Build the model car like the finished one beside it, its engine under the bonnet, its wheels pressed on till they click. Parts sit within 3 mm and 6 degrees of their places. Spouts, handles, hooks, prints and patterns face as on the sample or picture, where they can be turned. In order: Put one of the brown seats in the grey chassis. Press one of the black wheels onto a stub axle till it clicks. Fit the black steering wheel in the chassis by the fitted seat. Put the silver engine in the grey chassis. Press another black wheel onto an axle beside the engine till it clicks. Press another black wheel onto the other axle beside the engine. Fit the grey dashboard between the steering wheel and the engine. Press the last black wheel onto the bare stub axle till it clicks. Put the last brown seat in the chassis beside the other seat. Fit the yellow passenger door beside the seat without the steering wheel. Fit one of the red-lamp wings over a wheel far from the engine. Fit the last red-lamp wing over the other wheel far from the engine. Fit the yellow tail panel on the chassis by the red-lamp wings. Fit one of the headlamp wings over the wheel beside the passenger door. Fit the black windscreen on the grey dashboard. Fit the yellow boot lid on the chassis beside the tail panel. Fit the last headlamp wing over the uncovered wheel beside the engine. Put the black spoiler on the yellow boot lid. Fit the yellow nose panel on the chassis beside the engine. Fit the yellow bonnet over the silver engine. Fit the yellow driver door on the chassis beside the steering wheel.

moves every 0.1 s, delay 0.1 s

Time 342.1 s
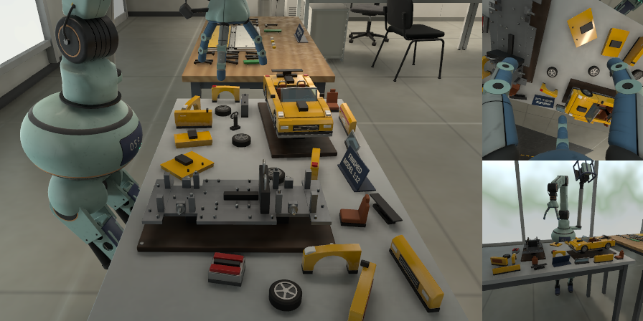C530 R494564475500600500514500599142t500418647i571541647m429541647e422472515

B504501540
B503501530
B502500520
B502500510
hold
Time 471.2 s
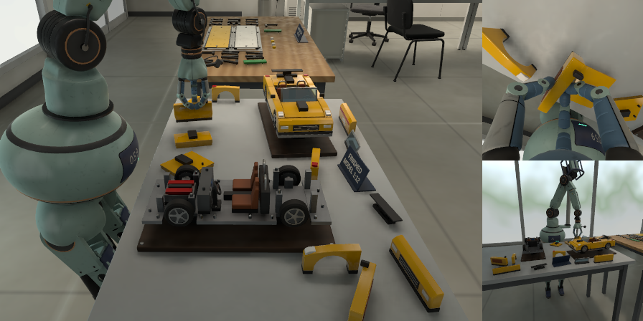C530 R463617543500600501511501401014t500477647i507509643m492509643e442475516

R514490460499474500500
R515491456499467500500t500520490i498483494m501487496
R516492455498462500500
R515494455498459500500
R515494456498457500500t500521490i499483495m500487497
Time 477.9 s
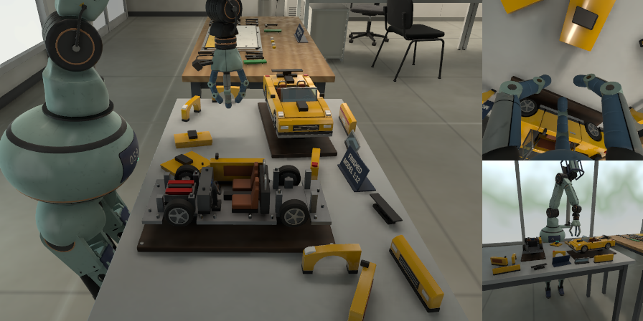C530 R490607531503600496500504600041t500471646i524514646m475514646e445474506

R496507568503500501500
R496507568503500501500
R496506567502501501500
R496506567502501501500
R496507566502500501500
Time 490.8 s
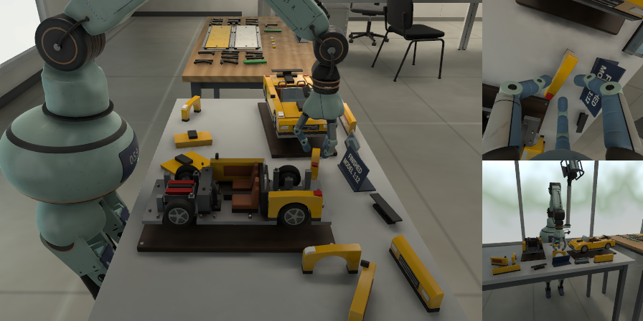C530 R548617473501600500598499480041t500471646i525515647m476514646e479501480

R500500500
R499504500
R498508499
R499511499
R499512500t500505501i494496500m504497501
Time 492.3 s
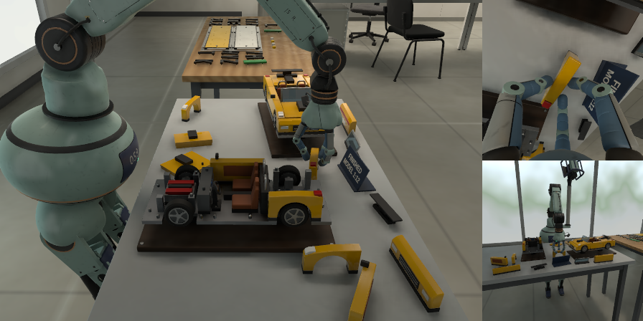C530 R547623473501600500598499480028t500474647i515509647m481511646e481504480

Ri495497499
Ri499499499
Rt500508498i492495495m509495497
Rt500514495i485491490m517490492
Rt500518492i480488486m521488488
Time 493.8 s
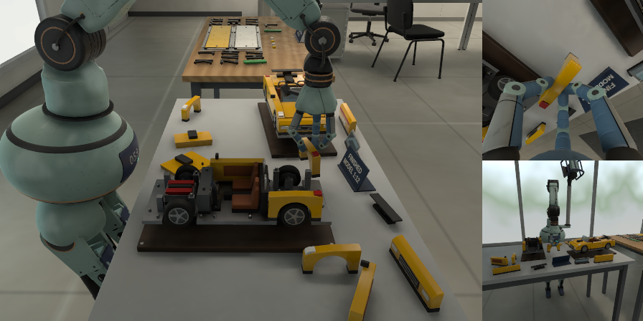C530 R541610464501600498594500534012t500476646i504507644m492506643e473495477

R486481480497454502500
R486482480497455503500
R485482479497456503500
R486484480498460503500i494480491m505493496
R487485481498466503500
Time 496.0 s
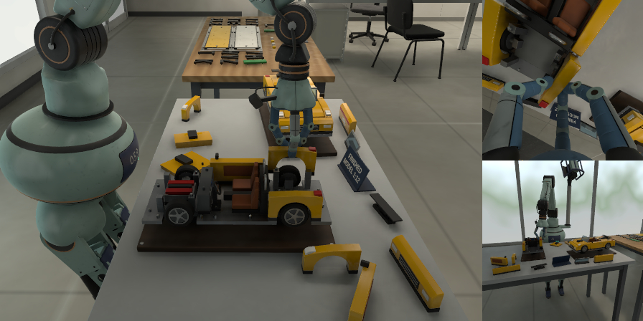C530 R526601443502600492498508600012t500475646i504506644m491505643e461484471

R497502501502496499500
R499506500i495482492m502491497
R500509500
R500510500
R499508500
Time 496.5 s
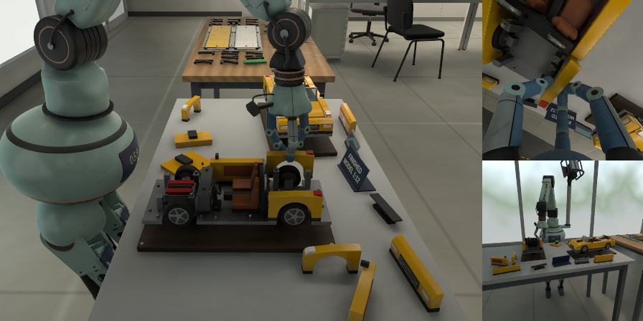C530 R525604444504600495493506600012t500475646i504506644m491505643e461484470

R499507500
R500507500
R500507500m501490497
R500507500
R500505500
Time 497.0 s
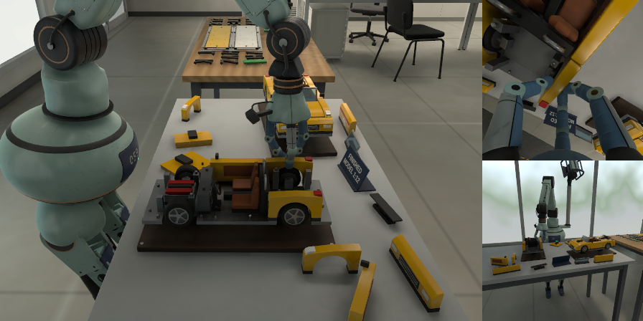C530 R525608443504600495493506600012t500475646i504506644m491505643e463486469

hold
Ri496483493
hold
Rt500516493i494490495m500493498
R500503500t500506498i499496498m500497499
R500501500500500500500t500499500i501500500m499500500
R500500500t500497500i503501500m497501500
Rt500495500i504502500m495502500
hold
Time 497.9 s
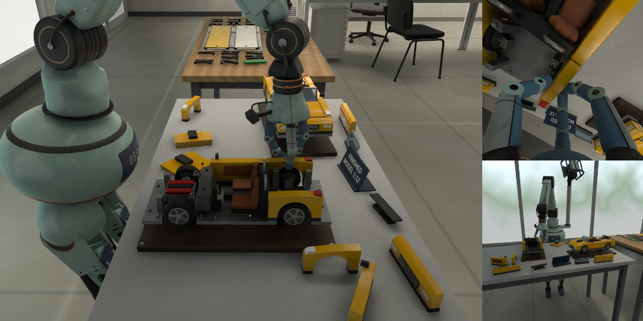C530 R524608443504600494493506600015t500473646i505507644m490506643e462486469

Rt500498500i504501501
Rt500502500
R500499500t500506499i501500500
R501493499t500506500
R501486498
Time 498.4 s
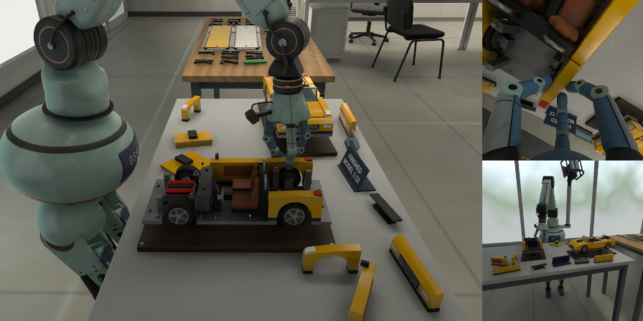C530 R525607443504600494493506600021t500473646i509508644m486507643e462486469

R501484501
R503485506500499499500i504501501m497502501
R510489518501496499500t500499500i511504501m495504502
R517492531501492499500t500496500i514506502m492506503
R524495544500488499500t500494500i513506501m491506502
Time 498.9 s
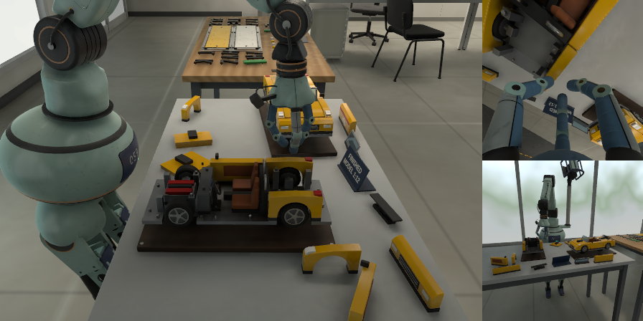C530 R528600448506600495489505599025t500475646i514510645m483510644e460483471

R529497554500483499500i509504501
R531499558501479498500m495503501
R532500559501476497500
R532500559501474497500
R532500560500472496500
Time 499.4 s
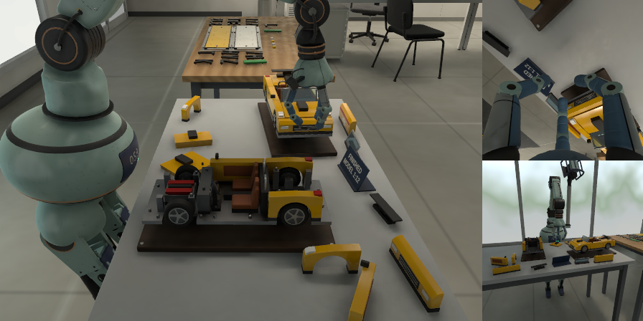C530 R544599478510599498454506589044t500470646i525515646m474515647e465486482

R532500560500471495500
R532500559500471495500
R533500560499471495500
R532501559498472495500
R532501559498473494500
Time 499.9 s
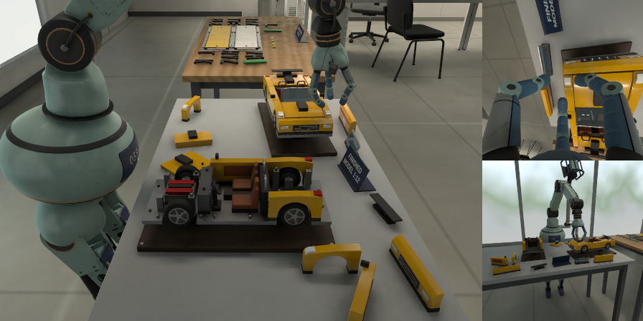C530 R561598511517598503416513552044t500470646i526515646m474515647e474495495

R532503558498475494500
R532509556499478495500
R530517553499480495500
R524525542499484496500
R517531530499488496500
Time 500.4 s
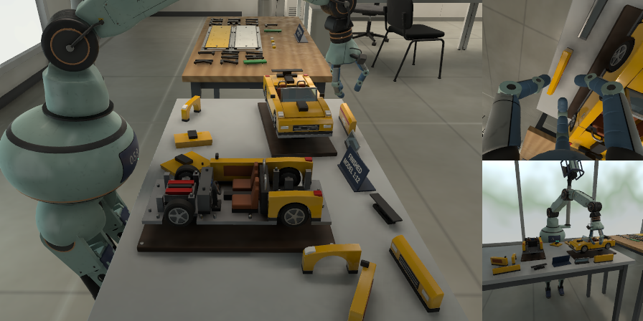C530 R578603541523597508403522512044t500470646i526515646m474515647e483514510

R510530517499493497500
R506527508500497498500
R503521503500499499500
R501515501
R500508500
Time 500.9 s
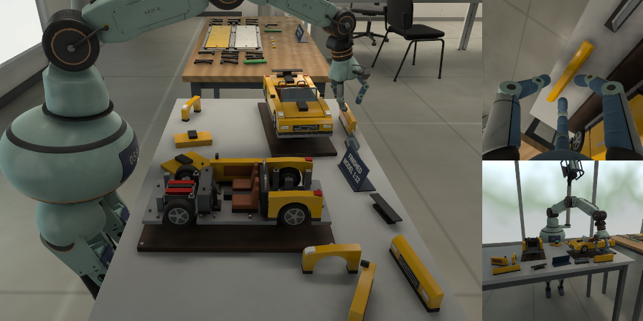C530 R582617548525596509403525502044t500470646i526515646m474515647e488529515

hold
hold
hold
R500505499
R499510498
R499515499
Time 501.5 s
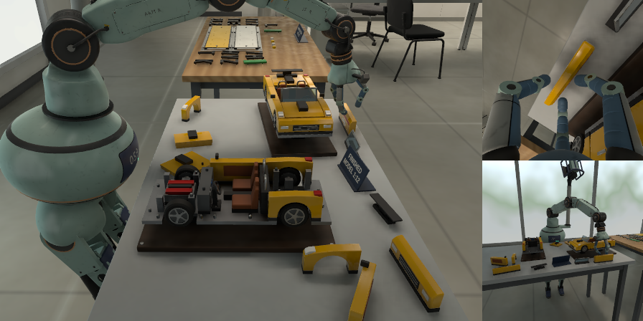C530 R581620548525596509403525502044t500470646i526515646m474515647e488530515

R500516500501499500500t500505500i496497500m505497500
R500514500t500511500i491494500m510494500
R500509499500500500500t500504500i497498500m504497500
R500505500t500504500i496497500m505497500
Rt500499500i496497500m505497500
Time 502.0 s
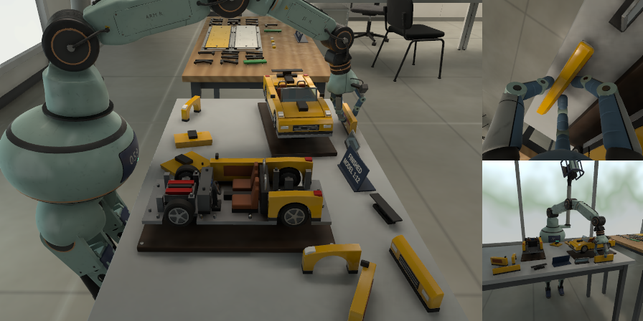C530 R581626548525596510403525502032t500475647i520512646m480512647e489534515

hold
Ri496497500m505497500
Ri501500500m506496499
Rm506496499
Rm506496499
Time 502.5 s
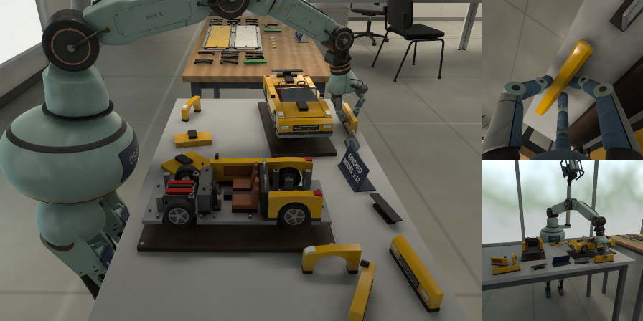C530 R581627548525596510403525502027t500474647i518510647m485509648e489534515

Rm506496499
Rm506496499
Rt500506498i494497498m506495497
Rt500513495i486492493m512491491
Rt500519492i479488488m520487485
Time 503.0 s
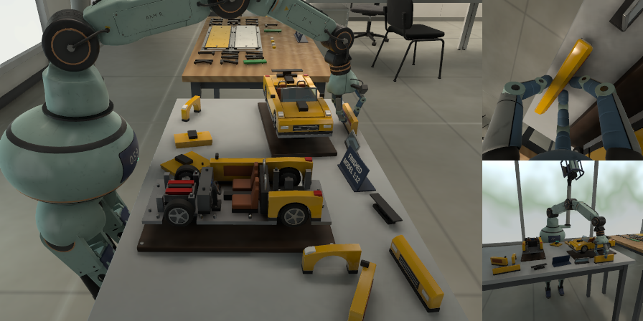C530 R581627548525596510403525502023t500474647i517510646m490508648e489534515

Rt500519492i482489489m519486485
R500498500t500519492
R500492500i489491493m514487489
R500484499
R499476498
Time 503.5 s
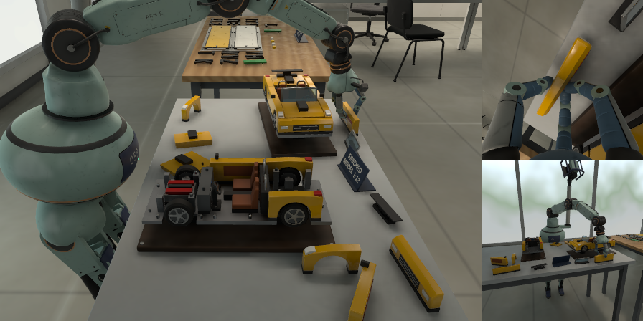C530 R581625548525596509403525502013t500476646i508507642m496508644e489534515

R499470497500501500500
R498468495501504501500
R498468491502508502500
R495464482503516503500
R492459471504523504500
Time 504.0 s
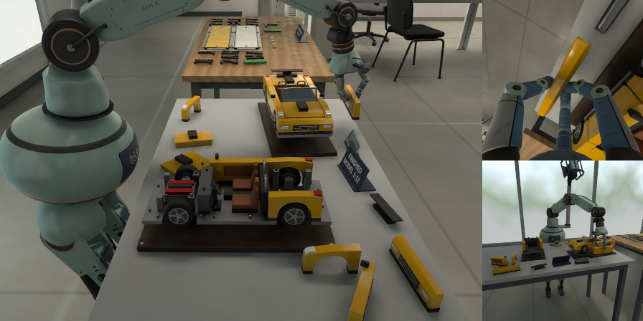C530 R580609545524597509403523511013t500476646i508507643m497508644e487524513

R488463458505530506500
R485473447505536507500
R484485442505541507500
R484494440505544507500
R484498441504546507500
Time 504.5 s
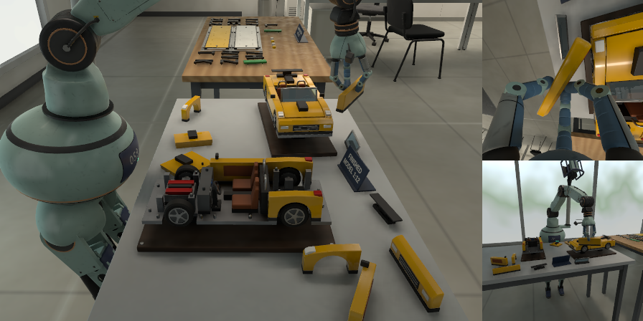C530 R573594519518598505429509570013t500476646i508507643m497508644e481506502

R485499443504545507500
R485500445503545506500
R485501447502545506500m513485488
R486499447501545505500
R485500446500546505500
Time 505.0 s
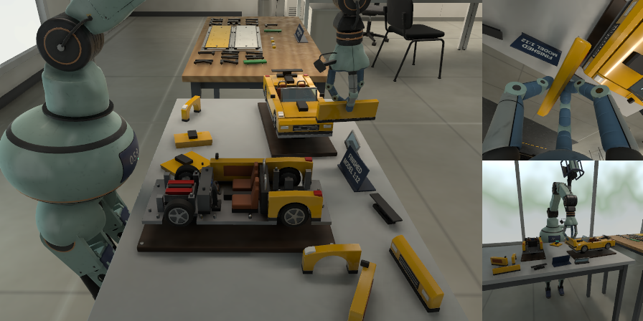C530 R566594491510600501498499600013t500476646i508507643m497508644e478500488

R485500446499546505500
R484500443498547504500
R484500441497545503500
R483500440497544503500
R484501442497540502500
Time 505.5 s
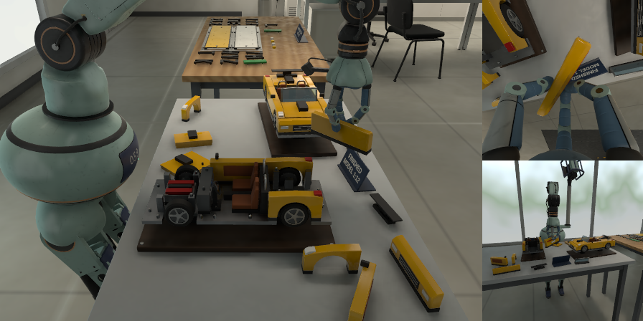C530 R557594460500600496575503566013t500476646i508507643m497508644e477500476

R484503444496535502500
R485506450496529501500
R486508458497522501500
R488511468497516500500
R490514478498510500500
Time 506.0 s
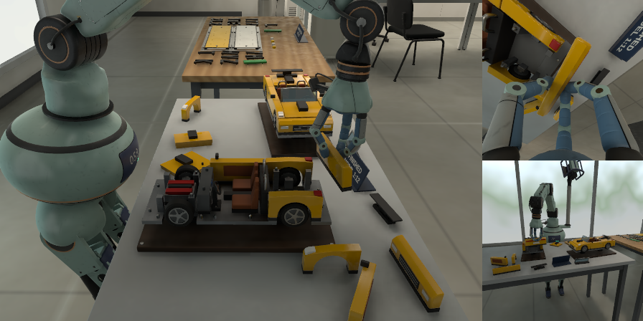C530 R548598429493599492599508508013t500476646i508507643m497508644e476503463

R492517488499506500500
R494518495
R495516499
R497512500
R498507500
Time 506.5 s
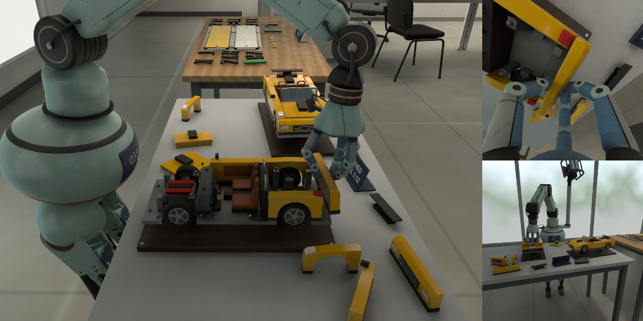C530 R544607425492599492600508500013t500476646i508507643m497508644e477505460

hold
hold
hold
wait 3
R500501500500501504500
R500502500500503507500
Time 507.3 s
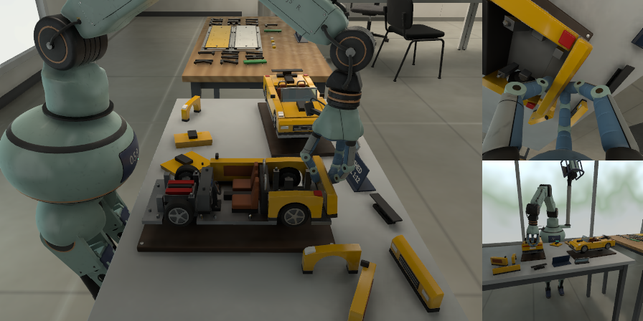C530 R544608424493599491600508500013t500476646i508507643m496508644e477506459

R500503500500503506500
R500502500500502504500
R500503500
R499504500
R499506500
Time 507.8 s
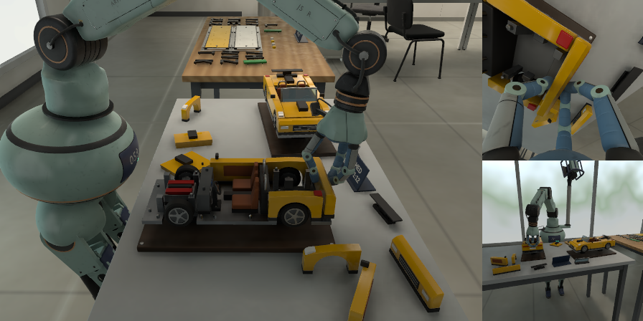C530 R544609425483598492599516496013t500476646i508507643m497508644e480512459

R499508500
R499511500
R499513499
R499512499m512485489
Rm513487490
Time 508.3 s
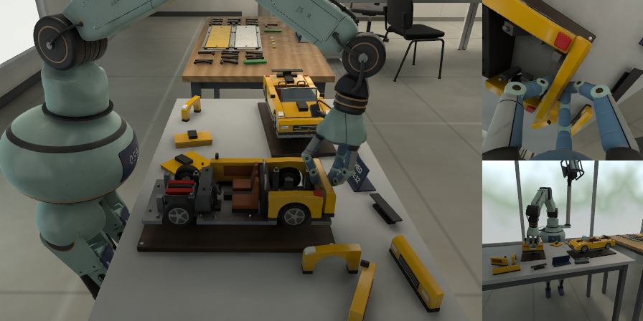C530 R544610425484598492599516496012t500476646i508507642m497507643e481512459

hold
hold
R499503499
R500496500
R500494500
R500494500
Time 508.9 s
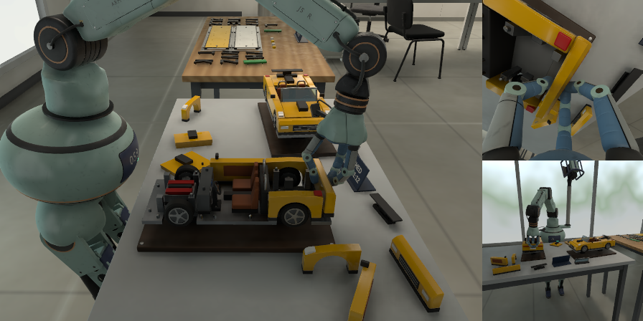C530 R544610425483598492599517496013t500476647i508507643m497507644e480512459

hold
hold
hold
hold
hold
hold
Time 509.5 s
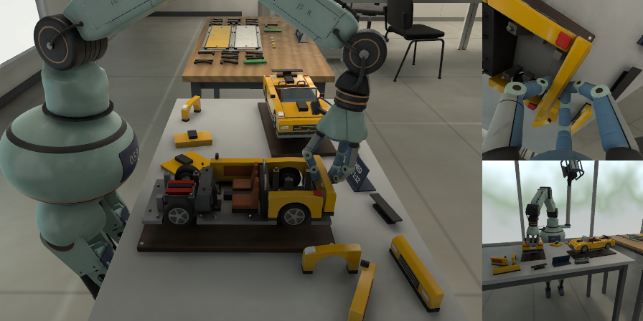C530 R544608425484598492599516496012t500476647i508507643m497507644e480511459

hold
R499499499501501497500
R498499498502502494500
R497499498501502496500
R498502499
R500504500
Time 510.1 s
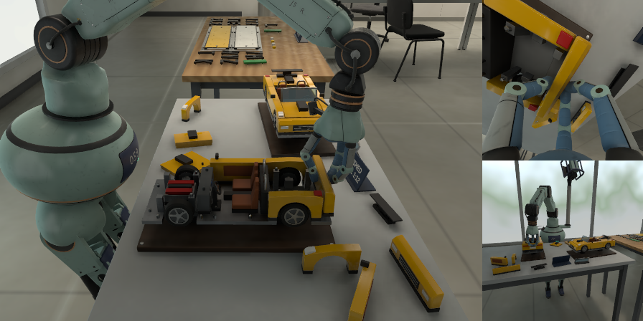C530 R543608424489599494599511494012t500476647i508507643m497507644e478508458

R500505500
R499506500
R499507500
R500506500
hold
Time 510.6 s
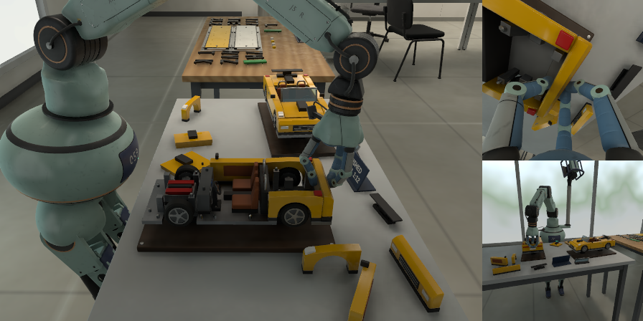C530 R543610424489599494599511494012t500476647i508507643m497507644e479509458

hold
R500502500t500514494i491493494m510490491
R500500500t500505498i497498498m504496497
Rt500499500i501500500m499500500
Rt500497500i503501500m497501500
Rt500495500i504502500m496502500
Rt500495500i508504502m483506502
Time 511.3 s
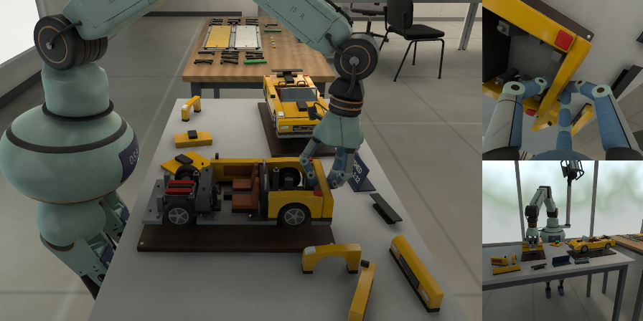C530 R543611424489599494599511494017t500473647i510508643m496509644e479509458

Rt500497500i510504503m480507502
Rt500503500i509503503m483504502
Rt500505500i506502502m493501501
R500498500m499499501
R499492500
